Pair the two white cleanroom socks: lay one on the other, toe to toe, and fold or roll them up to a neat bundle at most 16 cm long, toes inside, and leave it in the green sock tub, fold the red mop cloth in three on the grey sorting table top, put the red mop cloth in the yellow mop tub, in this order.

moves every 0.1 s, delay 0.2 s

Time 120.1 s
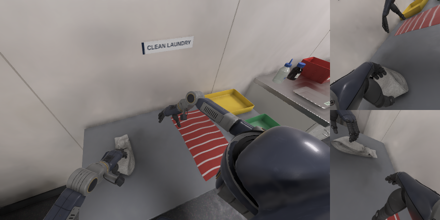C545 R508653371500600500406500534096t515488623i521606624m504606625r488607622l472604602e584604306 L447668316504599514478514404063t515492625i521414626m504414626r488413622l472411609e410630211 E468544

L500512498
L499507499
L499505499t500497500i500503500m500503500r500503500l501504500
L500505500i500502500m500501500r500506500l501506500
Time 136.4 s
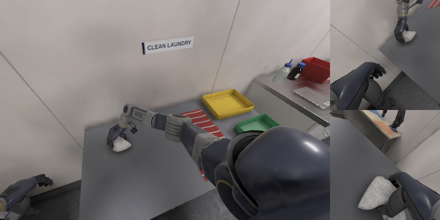C545 R434676352498600499412498453046t515514624i521575625m504575625r488575622l472577609e513602323 L387645279500600500511500401074t515498624i521409626m504409625r487408622l473410609e420633196 E468544

R502499498t501519497i500491499m500495499
R502495499m500495499r500497500l501497500
R502488499t500507499m500496500r500496500l501496500e505495505
R501480499t500500501m500497501r500495500l500495500e508492508
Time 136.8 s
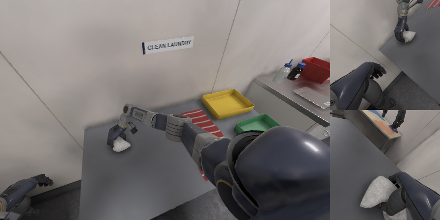C545 R434675352498600499412498453025t516529622i521568624m504570624r488570622l472572609e514602323 L387645279501600500511500401074t515498624i521409626m504409625r487408622l473410609e420633195 E468544

R501473499t499497501r500495499l500495500
R501466499t499497501i500499500m500498500r500496499
R501460499t499498501r500497500l500497500
R501458499t500498501i500500501m500499500
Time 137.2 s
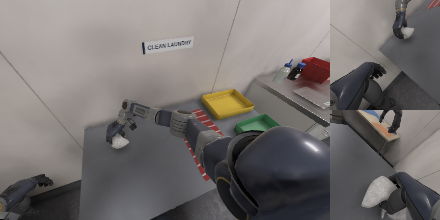C545 R434666352498600499412498453025t516528623i521567624m504567625r488565622l472566610e518600326 L387645279501600500511500401074t515498624i521409626m504409625r487408622l473410609e420633195 E468544

R501460499e507482510
R502467499i500499500r500498500l500499500e504485508
R502478499m500499500l500498500e501491504
R501488499
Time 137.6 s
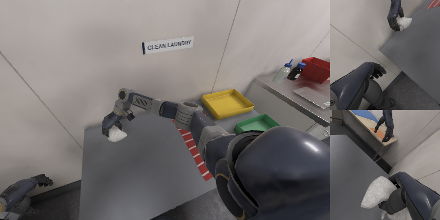C545 R434649352498600499412498453028t515524624i521567625m504566625r488563622l472564610e523594330 L387645279501600500511500401074t515498624i521409626m504409625r487408622l473410609e420633195 E468544

Rr500498499
hold
hold
hold
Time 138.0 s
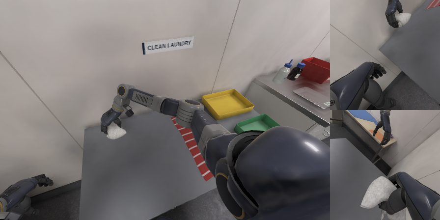C545 R434645352498600499412498453027t516524624i521566625m504566625r488561621l472562610e524592331 L387646279501600500511500401074t515498624i521409626m504409625r487408622l473410609e421633195 E468544

hold
B500498500
B500496499
B500494499
B500493498
B500492498
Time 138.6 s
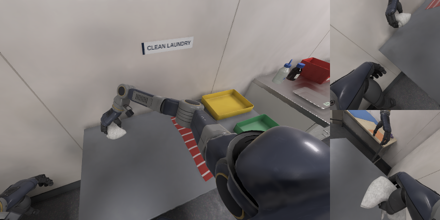C545 R434645352498600499412498453027t516524624i521566625m504566625r488561621l472562610e524592331 L388646279501600500511500401074t515498624i521409626m504409625r487408622l473410609e421633195 E468544

R501499500 B500491498
B500490498
B500490498
B500490498
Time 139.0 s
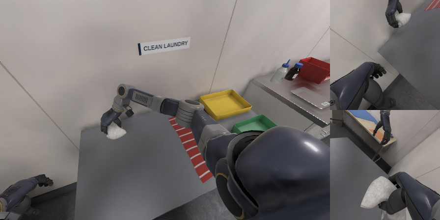C545 R434645352498600499412498453027t516524624i521566625m504566625r488561621l472562610e523592331 L387646279501600500511500401074t515498624i522409626m504409625r487408622l473410609e420633195 E468544

B500490498
B500490498
B500491498
B500492498
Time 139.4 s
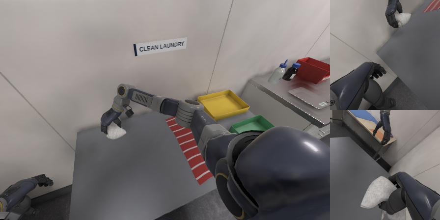C545 R434645352498600499412498453027t516524624i521566625m504566625r488561621l472562610e524592331 L387645279501600500511500401074t515498624i522409626m504409625r487408622l473410609e421633195 E468544

B500493498
B500494498
B499495499
B499496499
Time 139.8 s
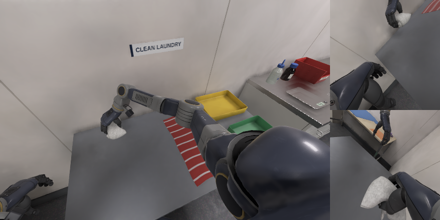C545 R434645352498600499412497453027t516524624i521566625m504566625r488561621l472562610e523592331 L387645279500600500511500401074t515498624i521409626m504409625r487408622l473410609e420633195 E468544

hold
hold
B500499500
B501497500
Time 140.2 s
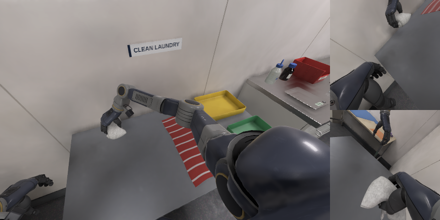C545 R434645352498600499412497453027t516524624i521566625m504566625r488561621l472562610e523592331 L387645279500600500511500401074t515498624i522409626m504409625r487408622l473410609e420633195 E468544

B500495499
B500494499
B500492498
B500491498
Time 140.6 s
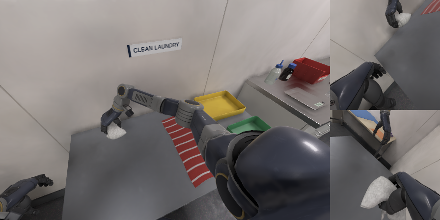C545 R434645352498600499412498453027t516524624i521566625m504566625r488561621l472562610e524592331 L388646279501600500511500401074t515498624i522409626m504409625r487408622l473410609e421633195 E468544

B500491498
B500491498
B500490498
B500489498
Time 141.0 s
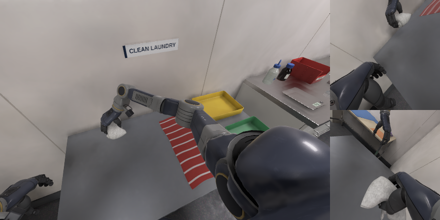C545 R434645352498600499412498453027t516524624i521566625m504566625r488561621l472562610e523592331 L387645279501600500511500401074t515498624i522409626m504409625r487408622l473410609e420633195 E468544

B500490498
B500491497
B500491498
B500492498
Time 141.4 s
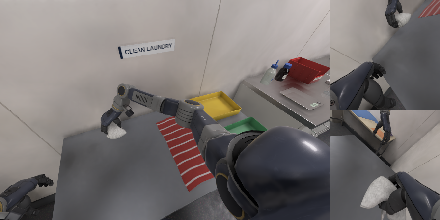C545 R434645352498600499412497453027t516524624i521566625m504566625r488561621l472562610e523592330 L387645279500600500511500401074t515498624i522409626m504409625r487408622l473410609e420633195 E468544

B500493499
B500494499
B500496499
B500498499
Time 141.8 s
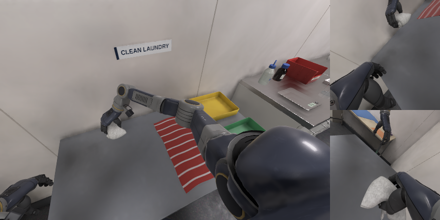C545 R434645352498600499412497453027t516524624i521566625m504566625r488561621l472562610e524592331 L387645279501600500511500401074t515498624i521409626m504409625r487408622l473410609e420633195 E468544

hold
B500499500
B499498500
B499496499
